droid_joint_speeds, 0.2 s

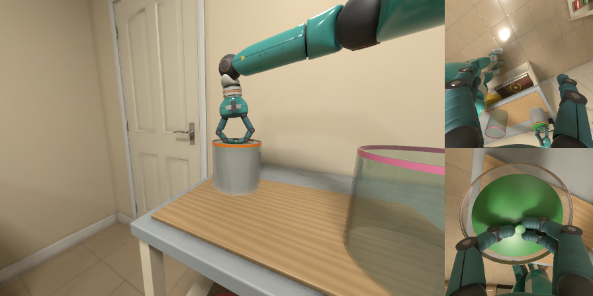R joints 103 66 -93 68 -75 89 -30, 554 -368 1014, -6 -7 -100, -62 -78 9, 9, tips 0 -14 130, 12 13 132, -12 11 132. L joints 133 79 -83 94 -56 112 44, 388 268 1270, 0 0 -100, 100 -8 0, 126, tips 0 75 145, 12 -74 147, -12 -74 147. Torso joints 477. Base. Head -35 10. Camera 184 -53 1087, 81 -56 -18, -57 -82 0

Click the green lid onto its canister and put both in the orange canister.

[0.01, 0.00, 0.00, -0.01, 0.00, 0.00, -0.01, 0.87, 0.000, -0.018, -0.001, 0.000, 0.018, 0.000, 0.000, 0.019, 0.000, 0.01, 0.00, 0.00, 0.00, 0.00, 0.00, 0.00, 0.00, 0.000, 0.000, 0.000, 0.000, 0.000, 0.000, 0.000, 0.000, 0.000, -0.001, 0.000, 0.000, 0.00, 0.00, 0.00]
